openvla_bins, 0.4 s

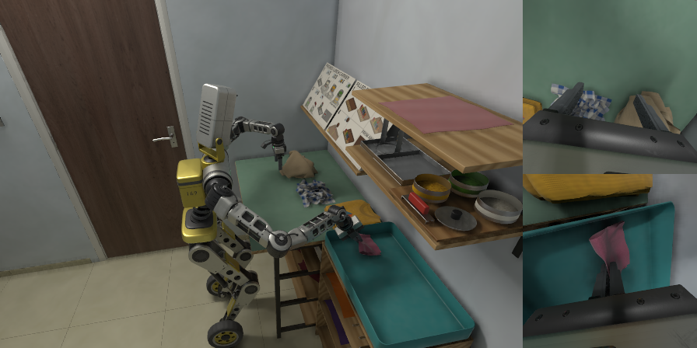R 435 293 1341, 60 62 50, 78 -59 -21, 3. L 97 -60 1715, 5 85 53, -16 -51 84, 90. Base. Camera 1826, -5 -85 -53

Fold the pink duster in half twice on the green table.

108 140 132 123 113 152 1 128 128 128 128 128 128 209 128 128 128
